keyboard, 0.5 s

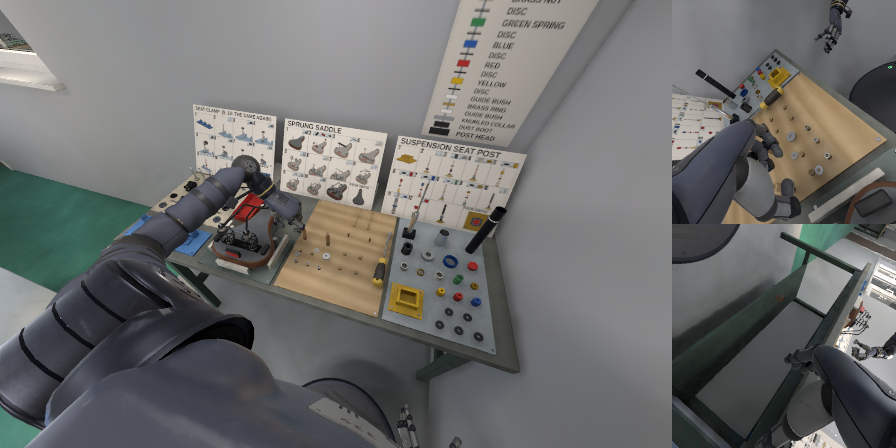R 233 746 -11, 52 30 80, -86 22 47, 96, tips 15 -12 123, 21 106 124, 4 106 125, -13 107 122, -28 104 102. L -146 548 458, 1 100 2, -93 1 37, 18, tips 17 -24 106, 17 -69 108, 6 -43 75, -10 -40 66, -21 -39 60. Head 32 49. Camera 1448, 0 75 66, 100 0 0

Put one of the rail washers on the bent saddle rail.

L> d12 f75 s12 k1 e3 j1 x3 thumb 0 -3 -1 index 0 3 -1 middle 0 0 -1 little 0 -1 -1
